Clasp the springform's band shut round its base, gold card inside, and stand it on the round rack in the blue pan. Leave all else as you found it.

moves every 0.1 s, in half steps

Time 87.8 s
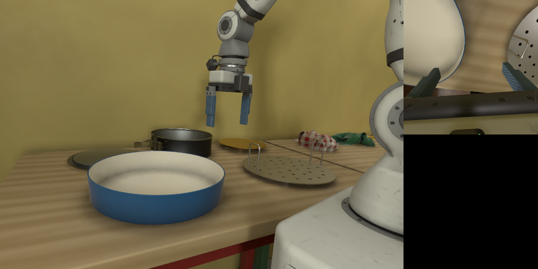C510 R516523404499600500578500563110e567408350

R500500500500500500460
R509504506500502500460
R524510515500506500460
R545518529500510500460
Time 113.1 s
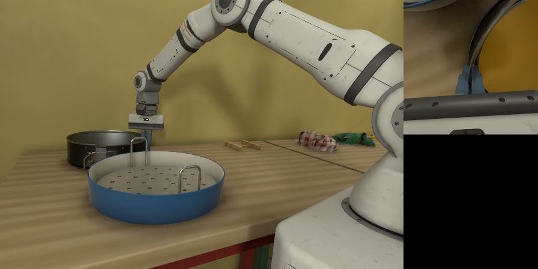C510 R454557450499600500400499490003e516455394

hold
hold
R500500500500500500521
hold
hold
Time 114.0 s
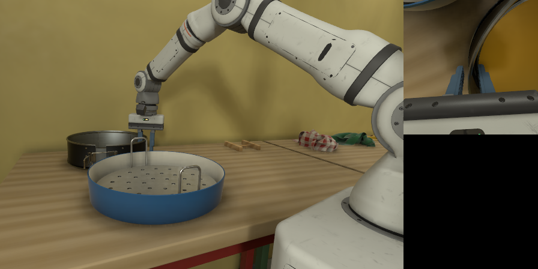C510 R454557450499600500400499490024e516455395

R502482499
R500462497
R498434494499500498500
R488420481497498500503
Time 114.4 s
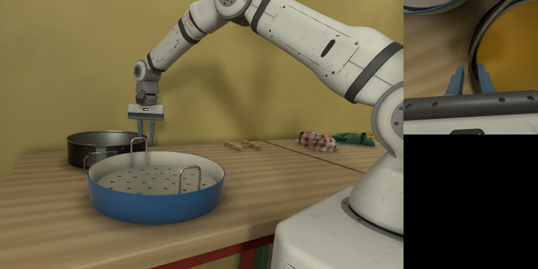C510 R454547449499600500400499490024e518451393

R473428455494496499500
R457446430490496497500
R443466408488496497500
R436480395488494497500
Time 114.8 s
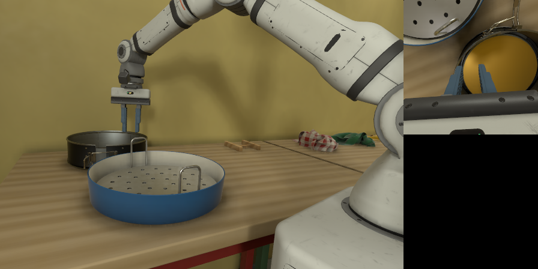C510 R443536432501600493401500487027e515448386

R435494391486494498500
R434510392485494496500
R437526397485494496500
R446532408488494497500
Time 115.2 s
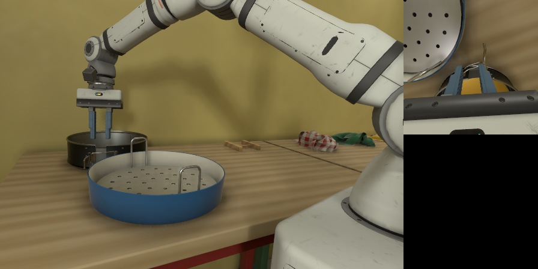C510 R429539409504598482402501482027e506452378

R461526432492496499500
R477516460494498499500
R490506483
R496502495498500501500
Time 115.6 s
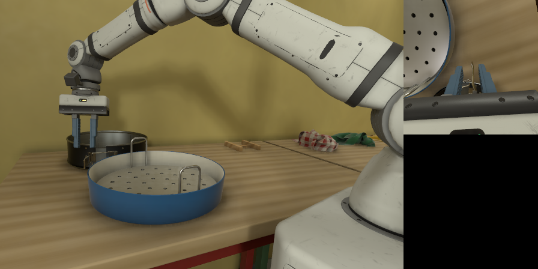C510 R425542402505598479402501481027e502456375

hold
hold
R500524500501502502500
R500548500501504502500
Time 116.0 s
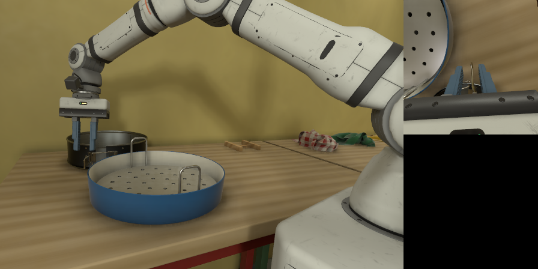C510 R425546402504598479402500482027e502457375

R500554500
R498546501500502500473
R500526500
hold
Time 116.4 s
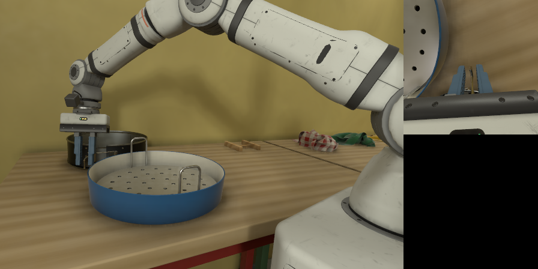C510 R425554402504598479401500483019e500461376

hold
hold
hold
R500500500
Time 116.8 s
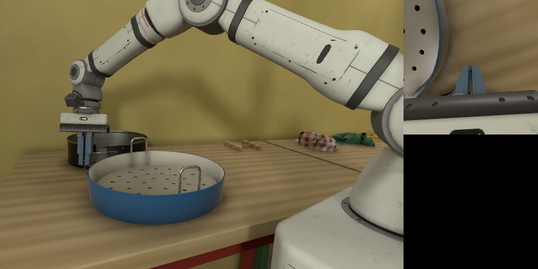C510 R425554402503598479402500483004e500460376

R496502498500510497500
R490502497502520493500
R484504499502530493500
R480504500501542494500
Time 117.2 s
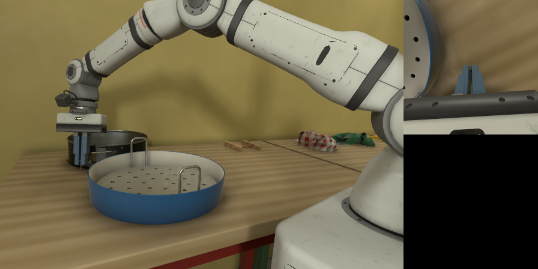C510 R422554401502598480400502500004e499462376

R472504503498556494500
R466502508498570494500
R462504516498582494500
R461504522498590494500
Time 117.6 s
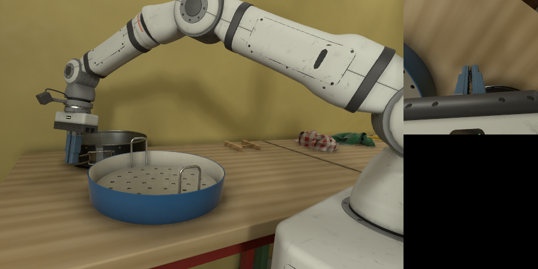C510 R414554404492598480414503551004e498465377

R465504527498590497500
R471504532499584498500
R480504530503570500500
R488504524506554501500
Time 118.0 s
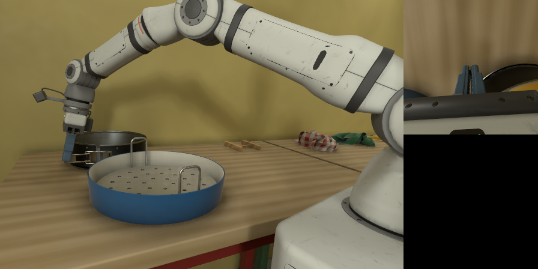C510 R408554410482598489455501589004e498466378

R494504515503536500500
R497504510503520500500
R498504504500510500500
hold
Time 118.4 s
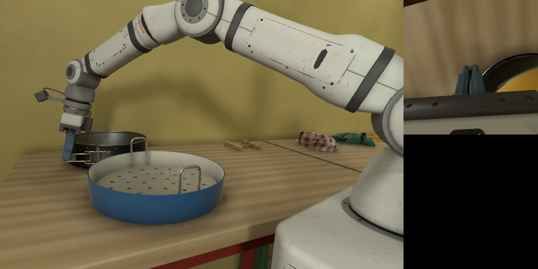C510 R407554412480598493468500595004e498465377

hold
hold
R500500500500500500500
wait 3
R500500500500500500510
R500500500500500500506
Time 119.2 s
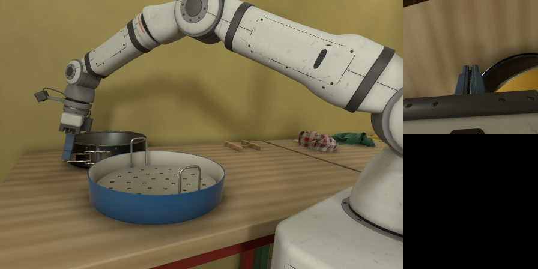C510 R407554412480598494468500595008e498465377

hold
hold
R498500501
R494502502
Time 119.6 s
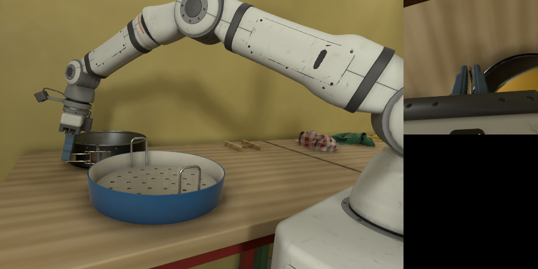C510 R407554412480598493468500595010e498465377

R489502506
R481498512
R478490517
R480474513
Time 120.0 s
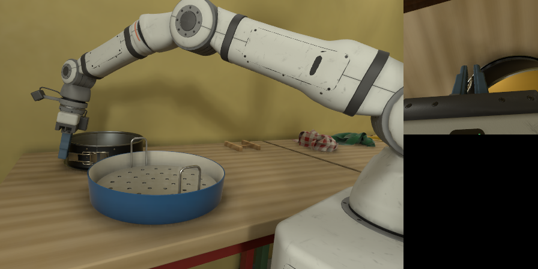C510 R403553415480598493468500595010e496471378

R488452511499502498527
R501434504499508496500
R516432501501520492500
R534442499502536486500
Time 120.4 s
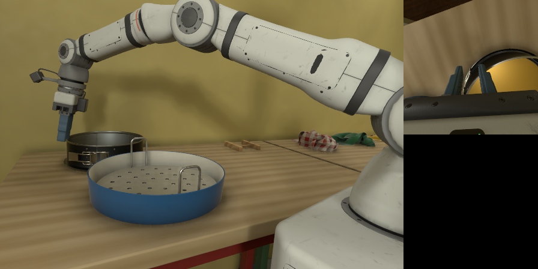C510 R405540416484599496479501598031e496469378

R549464498501548482500
R554492499502554479500
R550512500502550479500
R536518498501538484500
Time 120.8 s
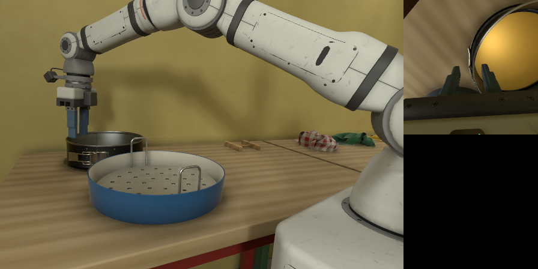C510 R415539416497600500516501599037e499462376

R522516499500524490500
R510508500
R503502500
hold
hold
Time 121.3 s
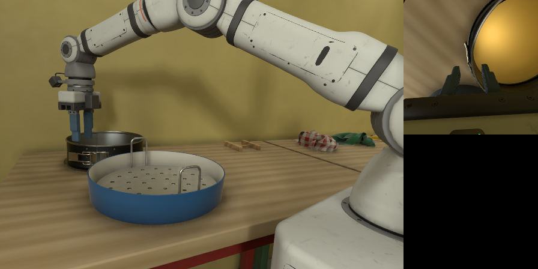C510 R417540415500600500523500597037e499462376

R496514498
R493532498501502502500
R493550498
R494558499500502500500
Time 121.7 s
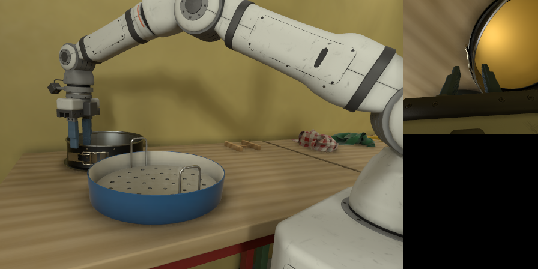C510 R416547415500600500524500597037e498465376

R497550500
R500534500500500500463
R502514499
hold
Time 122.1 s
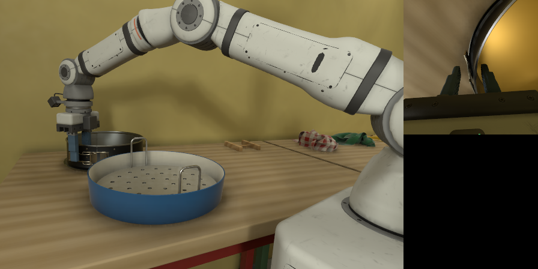C510 R416555415500600500524500597031e496469377

hold
hold
hold
R500496500
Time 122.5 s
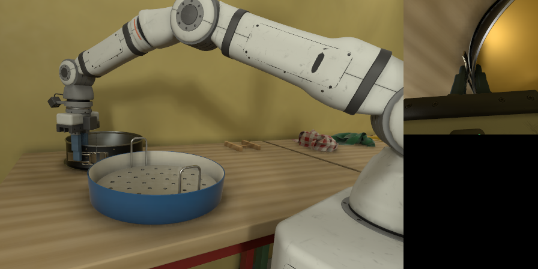C510 R416555415500600500524500597013e496469377

R500482500503500500500
R499464498504500499500
R496434495507500500500
R494408489509500498500
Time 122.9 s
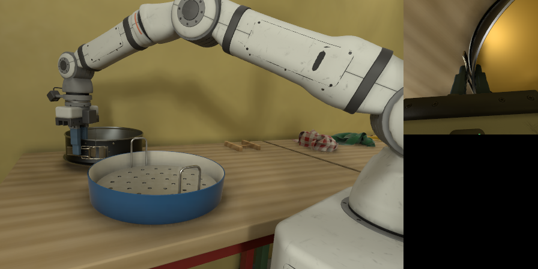C510 R415548414500600500524500597013e497466376

R491396484
R490398480504500499500
R493406475504508499500
R503416468504518499500
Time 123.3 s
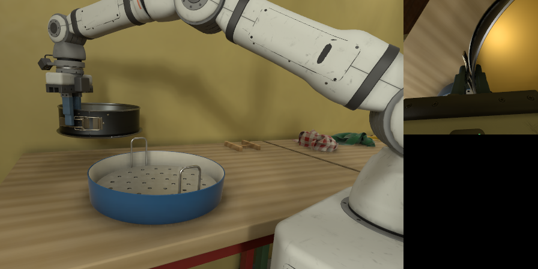C510 R413527410501600502527498596013e498460372

R523440455504532499500
R544466442504546499500
R562488436504552499500
R573500434504554499500
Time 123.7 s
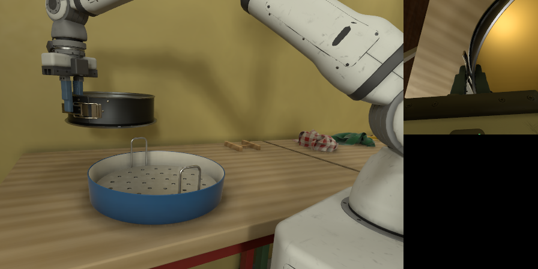C510 R421519398501600502556498583013e507444365

R580508437503554498500
R581510438502554496500
R578512441502552496500
R573510444502550496500
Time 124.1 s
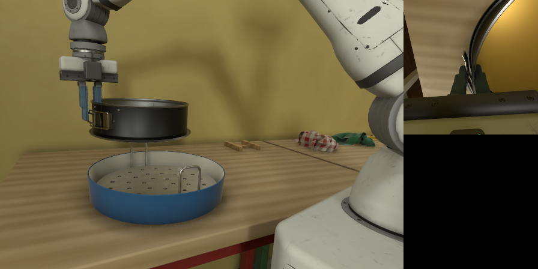C510 R438522385500600501585499553013e520429357

R557506457502538496500
R539504473504524495500
R519502488504512495500
hold
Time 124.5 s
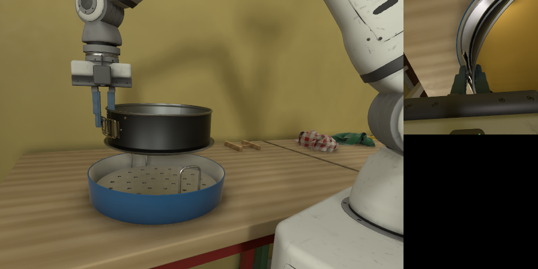C510 R447524378501600502594498533013e526423353

hold
R501518502499498496500
R501542502500500493500
R502572503500500493500
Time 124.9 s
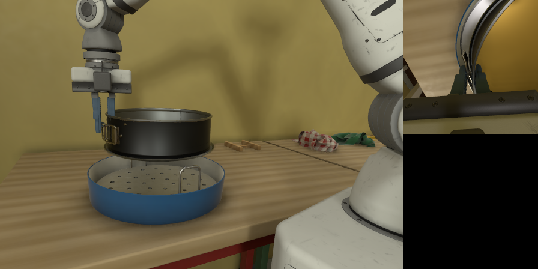C510 R447529378502600501594498534013e524425354

R502590503500500493500
R504586502
R503570500
R503542498
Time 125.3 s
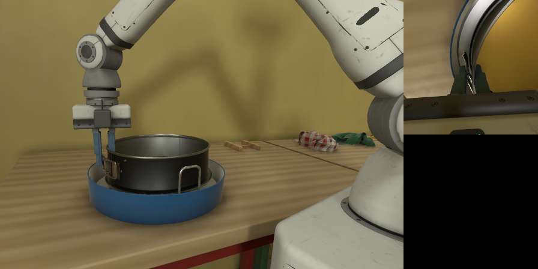C510 R447547379503600500594497534013e516432357

R503520498
R503506500
hold
R503502500
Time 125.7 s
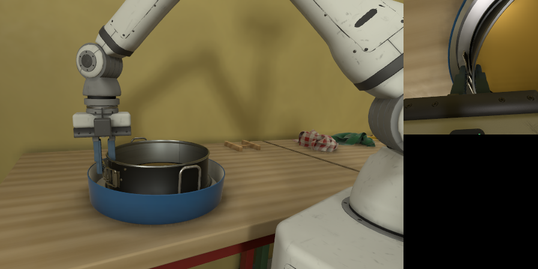C510 R447550379503600500594497534013e515433357

hold
R500496500
hold
hold
hold
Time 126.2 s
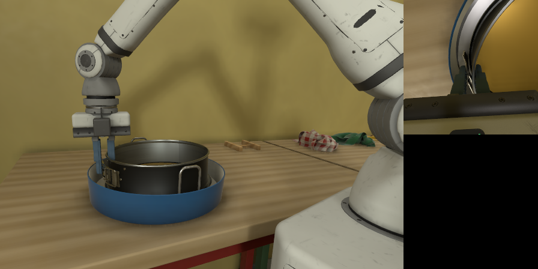C510 R447550379504600500594496534013e515433357

R502500499500500500513
hold
hold
hold
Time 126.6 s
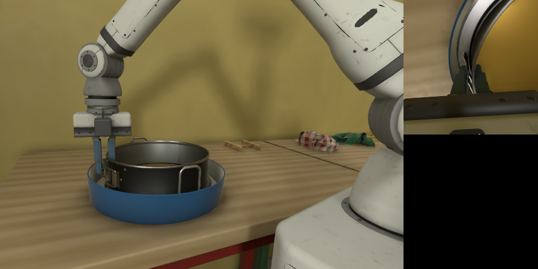C510 R447550379502600500594498534013e515433357

hold
R503500500500500497500
hold
hold
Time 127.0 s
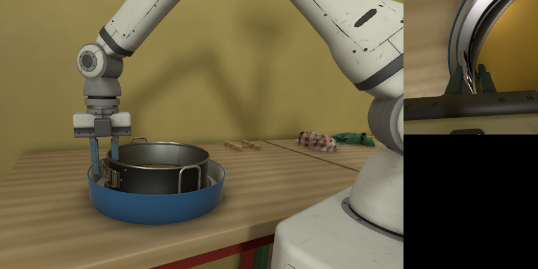C510 R447550379503600500594497534026e515433357

R500498500
R500486500500500497500
R503468500
R503440500
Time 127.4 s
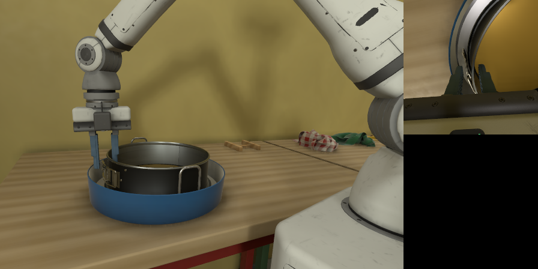C510 R448545379504600500594496534026e516432357

R500412500500500500540
R497396500
R499396498
R500416500
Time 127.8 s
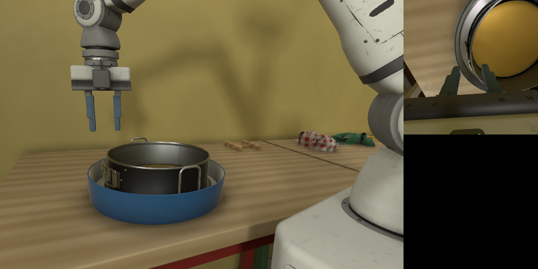C510 R447524379504600500594496534042e524425354

R500442500
R500470500
hold
hold
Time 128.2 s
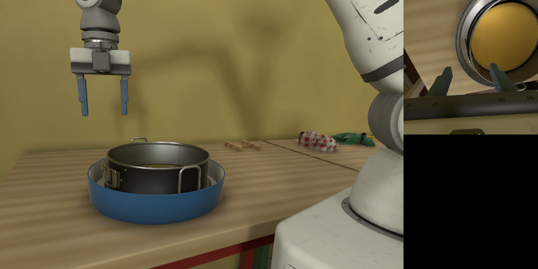C510 R447518379504600500594496534066e527423353

hold
hold
hold
hold
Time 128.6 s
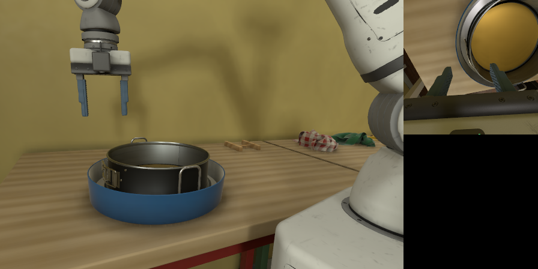C510 R447518379504600500594496534066e527423353

hold
hold
hold
hold
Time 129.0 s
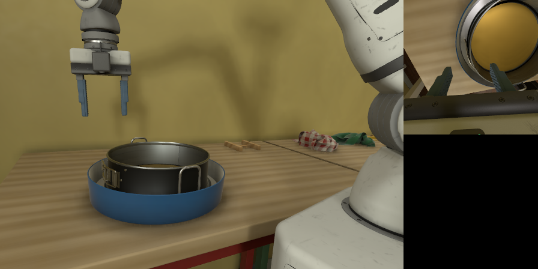C510 R447518379504600500594496534066e527423353

done
